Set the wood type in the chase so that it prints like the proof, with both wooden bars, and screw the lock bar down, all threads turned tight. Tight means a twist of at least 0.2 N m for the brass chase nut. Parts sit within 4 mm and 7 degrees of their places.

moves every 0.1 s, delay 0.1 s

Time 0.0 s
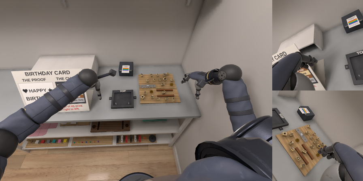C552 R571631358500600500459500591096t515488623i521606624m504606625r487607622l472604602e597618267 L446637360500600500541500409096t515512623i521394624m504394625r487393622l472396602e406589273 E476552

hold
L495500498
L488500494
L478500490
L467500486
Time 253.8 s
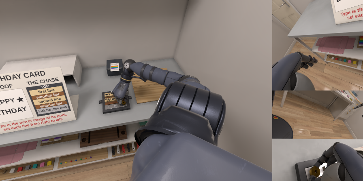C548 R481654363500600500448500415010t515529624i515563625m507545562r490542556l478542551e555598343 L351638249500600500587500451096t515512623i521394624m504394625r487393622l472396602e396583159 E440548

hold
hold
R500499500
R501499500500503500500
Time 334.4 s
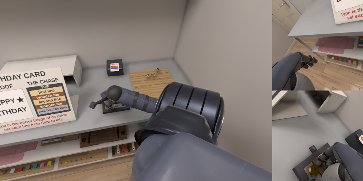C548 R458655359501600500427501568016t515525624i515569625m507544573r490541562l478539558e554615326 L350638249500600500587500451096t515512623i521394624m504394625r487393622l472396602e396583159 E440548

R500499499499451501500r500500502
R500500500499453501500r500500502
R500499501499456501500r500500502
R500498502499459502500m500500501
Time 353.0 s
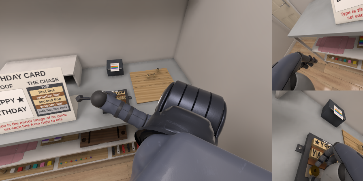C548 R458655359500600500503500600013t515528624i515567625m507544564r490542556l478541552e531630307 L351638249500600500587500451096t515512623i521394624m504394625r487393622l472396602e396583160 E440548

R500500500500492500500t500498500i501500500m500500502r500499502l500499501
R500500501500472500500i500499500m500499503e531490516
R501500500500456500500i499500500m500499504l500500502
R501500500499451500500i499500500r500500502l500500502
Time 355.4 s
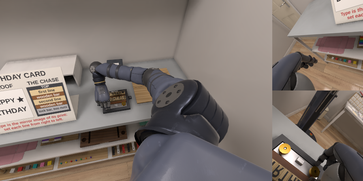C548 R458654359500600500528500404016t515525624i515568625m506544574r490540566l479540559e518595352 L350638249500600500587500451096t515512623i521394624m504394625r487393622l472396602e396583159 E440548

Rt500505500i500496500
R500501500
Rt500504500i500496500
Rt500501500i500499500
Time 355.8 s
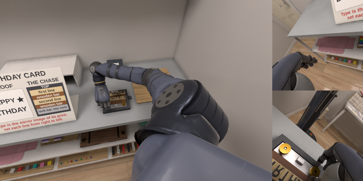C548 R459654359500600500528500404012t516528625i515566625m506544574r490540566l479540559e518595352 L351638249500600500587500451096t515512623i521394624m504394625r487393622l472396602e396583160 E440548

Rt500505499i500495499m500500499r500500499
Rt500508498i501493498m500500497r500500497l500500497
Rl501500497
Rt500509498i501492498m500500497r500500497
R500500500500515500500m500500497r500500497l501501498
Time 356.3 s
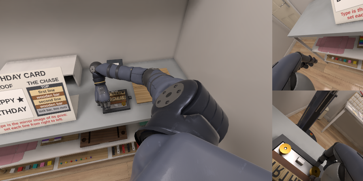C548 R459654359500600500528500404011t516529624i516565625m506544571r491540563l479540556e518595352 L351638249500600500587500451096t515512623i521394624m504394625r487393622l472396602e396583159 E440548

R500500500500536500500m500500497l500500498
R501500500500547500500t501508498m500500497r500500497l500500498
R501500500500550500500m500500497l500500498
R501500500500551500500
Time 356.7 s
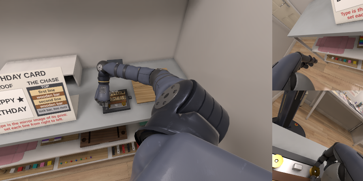C548 R459655359501600500474500403010t513529624i515564625m507544567r491540560l479540554e533595351 L351638249500600500587500451096t515512623i521394624m504394625r487393622l472396602e396583159 E440548

R501500500500551500500t504508498m500500497r499501498l500501498e549486497
R500500500500549501500
R501500501501548501500
R501500500501545500500m500501499r500502499l500501499e530482497
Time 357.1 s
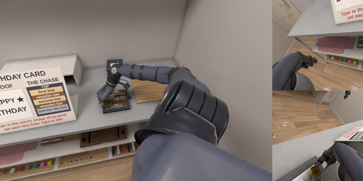C548 R459655359501600500415501448009t515530624i515565625m507544564r490541557l479541552e552588350 L351638249500600500587500451096t515512623i521394624m504394625r487393622l472396602e396583160 E440548

R500500499500542500500t502506499e523500489
R499500499500541501500e518526475
R500500499500542501500e512542465
R501500500501544500500
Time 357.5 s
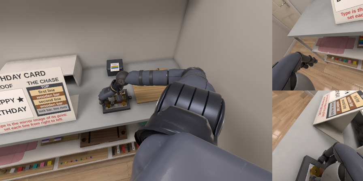C548 R458654358500600499400500510010t515530624i515565625m507545563r490542557l478542551e560597341 L350638249500600500587500451096t515512623i521394624m504394625r487393622l472396602e396583159 E440548

R501500501501547499500e492549459
R501500501501549499500
R501500501501551499500
R501500501501551499500
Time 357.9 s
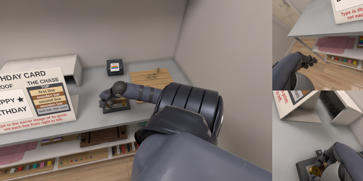C548 R458654359500600499431500573010t516530624i515565625m507545563r490542557l478542551e553617323 L351638249500600500587500451096t515512623i521394624m504394625r487393622l472396602e396583160 E440548

R501500501501551499500
R500500500500551499500
R500500499500536499500t499507498
hold
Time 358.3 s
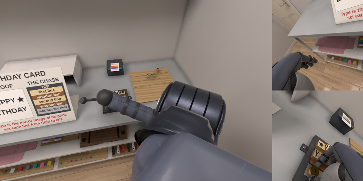C548 R458654359499600499500501600010t517530624i515564625m507545563r490542557l478542551e533629310 L351638249500600500587500451096t515512623i521394624m504394625r487393622l472396602e397583160 E440548

R501500500500502499500i501494498
R501500500t500504499i500496499m500500501r500500501l500499501
Rt500504499m500500502
Rt500502500i500498500m500500501
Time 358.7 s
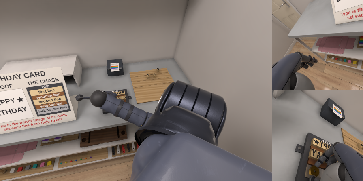C548 R458654359500600500506500600010t516529624i515565625m507545564r490542557l478541552e531629310 L350638249500600500587500451096t515512623i521394624m504394625r487393622l472396602e396583159 E440548

Rt500499500i501500500m500500499r500500499l500501499
Rt500498500i500501500
Rt500497500i500503500
Ri500502500
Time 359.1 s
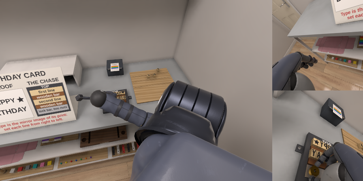C548 R458654359500600500506500600013t516528625i516566625m507545563r490542557l478542551e531629310 L351638249500600500587500451096t515512623i521394624m504394625r487393622l472396602e396583159 E440548

hold
Ri500501500
Ri500501500
R500500501500485500500e518494509
R500500501500464500500
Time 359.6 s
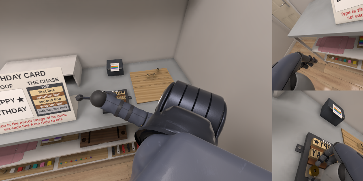C548 R458654359500600500502500600015t516526625i516568625m507545563r490542556l478542551e535628312 L351638249500600500587500451096t515512623i521394624m504394625r487393622l472396602e396583160 E440548

R501500500500453500500
R501500499500450501500e550467532
R500500499499450501500
R500500499499450501500
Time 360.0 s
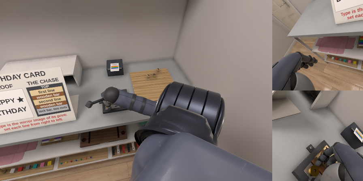C548 R458655359501600500437500578016t516526625i516568625m507545563r490542556l478542551e554615326 L350638249500600500587500451096t515512623i521394624m504394625r487393622l472396602e396583160 E440548

R499500499499451501500
R500500499499453501500t500499500m500500501r500500501l501500501
R500499500499455501500
R500499501499458501500m500499504r500500503l501498503
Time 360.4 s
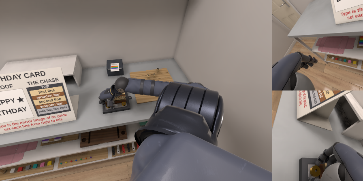C548 R459655358502600500401501515016t516526625i516568625m507545564r490542557l478542551e559594344 L351639249500600500587500451096t515512623i521394624m504394625r487393622l472396602e396583159 E440548

R500499502499460501500m500499505r500500503l500498503
R500499501499457501500t499500500m500499507r500500504l500498505
R500499500499454501500i499500500r500500502
R500499500500452501500r500500502l501499502
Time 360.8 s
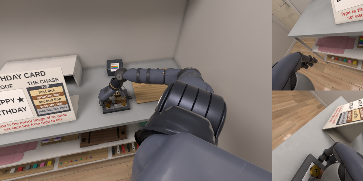C548 R459655359501600500412501452016t515525625i516569625m507543571r490542561l478539556e549593349 L351639249500600500587500451096t515512623i521394624m504394625r487393622l472396602e396583160 E440548

R499500500500450501500m499500502r500500502l501500502
R499500500500450500500
R500500499500450499500m500500502r500500502
R500500500500450499500r500499501l500500501
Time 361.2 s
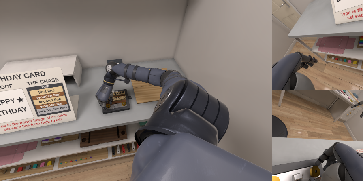C548 R458655359499600500469500405016t515525625i515569625m506543573r490542563l479539558e530596351 L351639249500600500587500451096t515512623i521394624m504394625r487393622l472396602e396584159 E440548

R500500501500452499500
R500500500500469499500r500499501
R500500500501489499500
Rr500499501
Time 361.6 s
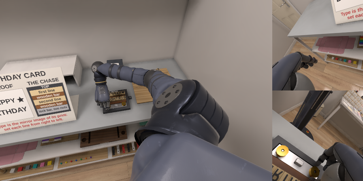C548 R458654359500600499523499403016t515525625i515569625m507543574r490541565l479539559e519596351 L351639249500600500587500451096t515512623i521394624m504394625r487393622l472396602e397583159 E440548

Rr500499501
R500500500500500500500t500504500i500497500
Rt500506500i500495500
R500500500i500495500
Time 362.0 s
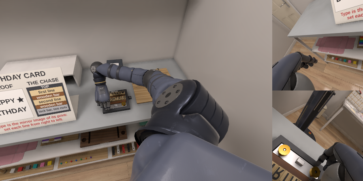C548 R458655359500600500525500403013t515527625i515567625m507543574r490540566l479539559e518596351 L350639249500600500587500451096t515512623i521394624m504394625r487393622l472396602e396583159 E440548

Rt500500499i501495500
Rt500504499i501497499
Rt500509498i501493498m500501498r500501498l500500498
R500500500500502500500t501510498i501493498m500500497r500500497
R500500500500519500500i501493498m500500497l501500497
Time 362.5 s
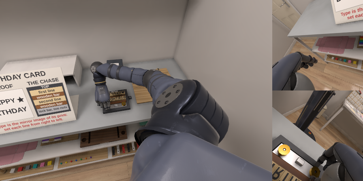C548 R459655359500600500524500403010t515529625i515565625m507544573r490541565l479539558e519596351 L351639249500600500587500451096t515512623i521394624m504394625r487393622l472396602e396583160 E440548

R501500500500538500500m500500497r500500497
R502500500500547500500m500500497r500500497l501501498e542498500
R501500500500549500500m500500497r500500497l500500498
R501500500500549500500
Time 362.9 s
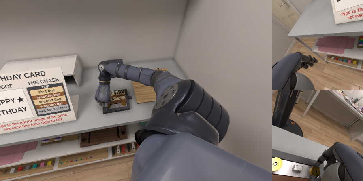C548 R459655359501600500468500405009t514530624i516565625m507544569r491540561l479540555e535596351 L351638249500600500587500451096t515512623i521394624m504394625r487393622l472396602e396583159 E440548

R500499500500549500500t503507498m500500497r500500497l500500498
R500499500500549501500
R501500501501548501500
R501500500500545500500m500501498r499501499l500501499e529489493
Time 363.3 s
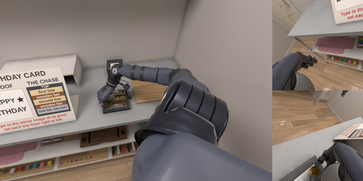C548 R459655359501600500412501452009t515531624i516565625m507544566r491540558l479540553e553590349 L351638249500600500587500451096t515512623i521394624m504394625r487393622l472396602e396583159 E440548

R499499499500543501500e522513480
R499500500501543501500e516538465
R501500500501544500500t502507499i500492498r500502499l500501499e507546460
R501499501501546499500
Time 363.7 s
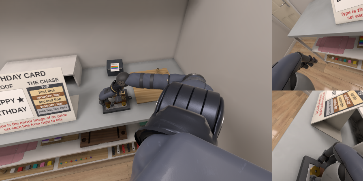C548 R458655359500600499401500516010t515530624i516565625m507545564r490541557l478541552e560602336 L350639249500600500587500451096t515512623i521394624m504394625r487393622l472396602e396584159 E440548

R500500501501548499500
R501500501501549500500
R501500501501549500500
R501500501501549499500
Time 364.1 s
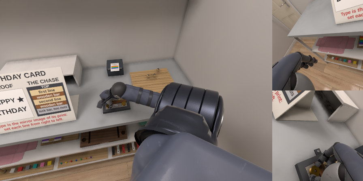C548 R459654359499600499437500578009t516531624i515565625m507545564r490542557l478541551e550621319 L351638249500600500587500451096t515512623i521394624m504394625r487393622l472396602e396583160 E440548

R500500501500549499500
R500500500500542499500
R500500500501522499500
R500500500500506499500
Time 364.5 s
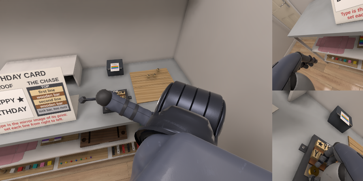C548 R459654359499600500494500600010t517530625i515564625m507545564r490543557l478541551e535629309 L351638249500600500587500451096t515512623i521394624m504394625r487393622l472396602e397583160 E440548

hold
hold
hold
Rt500507498i501494498
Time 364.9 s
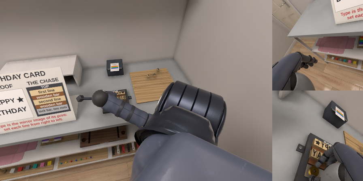C548 R458654359499600500500500600010t516530625i515564625m507545564r490543557l478541551e532630308 L350638249500600500587500451096t515512623i521394624m504394625r487393622l472396602e396583159 E440548

Rt500503499i500497499
Rt500499500i500501500
Rt500498500i500502500
Rt500497500i500503500
hold
R500500500500498500500t500497500i500501500m500500502r500499501l500499501
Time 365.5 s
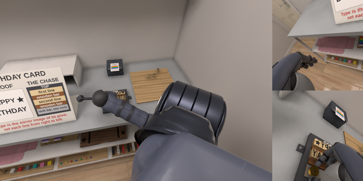C548 R459654359500600500500500600014t516527625i515567625m507545564r490543557l478541551e532630308 L351638249500600500587500451096t515512623i521394624m504394625r487393622l472396602e396583160 E440548

R500500500500483500500m500499505r500499504l500499504
R500500500500463500500t499499500m500499507l500499503
R501500500500453500500i500501500m500498504l501498503e549475529
R501500500500450501500m500499503r500498504l501498503
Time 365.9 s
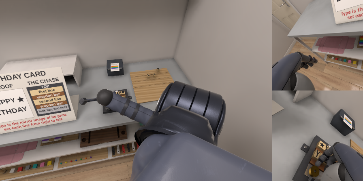C548 R459654359501600500463500593016t516525625i515568625m507543570r490541560l478540555e546624316 L351638249500600500587500451096t515512623i521394624m504394625r487393622l472396602e397583160 E440548

R500500500500450501500m499500502
R499500499499450501500r500499503
R499500499499452501500i500500501m500501502l500500501
R500499500499454501500r500501501
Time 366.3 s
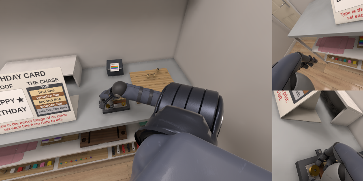C548 R458655359501600500409501542016t515525625i515569625m506543572r490540564l479538557e559605334 L350638249500600500587500451096t515512623i521394624m504394625r487393622l472396602e396583160 E440548

R500498501499455501500i500499500r500501501l500501501e497462535
R501499502499456501500m500500501r500500501
R500499501499456501500r500500501l500501501
R499499501499454501500
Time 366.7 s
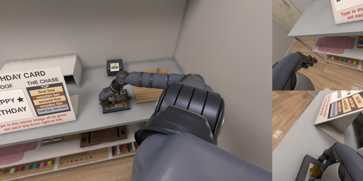C548 R459655359501600500401501483017t515525625i515569626m507543573r490540565l478539559e557594345 L351638249500600500587500451096t515512623i521394624m504394625r487393622l472396602e396583159 E440548

R500499500499451501500
R500499500499450501500
R499500500500450500500
R499500500500451500500e453500509
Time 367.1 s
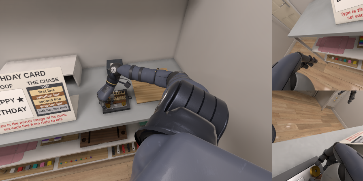C548 R459654359500600500446500416016t515525625i515569625m507543574r490540566l478539559e537597350 L350638249500600500587500451096t515512623i521394624m504394625r487393622l472396602e396583159 E440548

R500500500500451500500
R500500500501450499500
R500500500501458499500e465493504
R500500500500478499500
